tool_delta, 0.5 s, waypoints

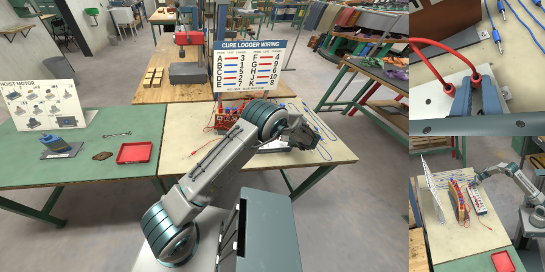R 455 612 565, 13 70 71, 98 0 -18, 12. Base. Head -77 47. Camera 680, 0 73 68, 100 0 0

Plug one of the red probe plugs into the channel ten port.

R496499504501498501488 B500500500
